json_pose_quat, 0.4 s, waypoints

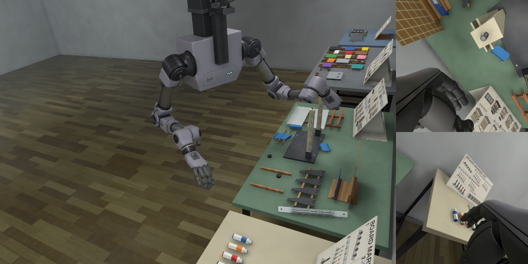R 351 -305 225, 26 -11 -96, 96 12 25, 96, tips 15 -12 123, 26 105 124, 5 106 125, -16 106 122, -40 102 103. L 336 561 339, -36 88 -31, -64 1 77, 24, tips 15 -27 124, 22 -66 125, 5 -67 125, -11 -40 66, -27 -38 59. Base. Camera 1336 -808 1095, -78 40 -49, 51 86 -10
{"right": {"position": [0.351, -0.305, 0.225], "rotation": [0.134, 0.663, 0.735, 0.048], "gripper": 0.096, "thumb": [0.015, -0.012, 0.123], "index": [0.026, 0.105, 0.124], "middle": [0.005, 0.106, 0.125], "ring": [-0.016, 0.106, 0.122], "little": [-0.040, 0.102, 0.103]}, "left": {"position": [0.336, 0.561, 0.339], "rotation": [0.071, -0.394, 0.706, 0.585], "gripper": 0.024, "thumb": [0.015, -0.027, 0.124], "index": [0.022, -0.066, 0.125], "middle": [0.005, -0.067, 0.125], "ring": [-0.011, -0.040, 0.066], "little": [-0.027, -0.038, 0.059]}, "base": [0.000, 0.000, 0.000]}

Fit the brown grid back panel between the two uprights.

{"left": {"position": [0.414, 0.533, 0.332], "rotation": [0.070, -0.568, 0.690, 0.443], "thumb": [0.015, -0.027, 0.125], "index": [0.022, -0.067, 0.126]}}
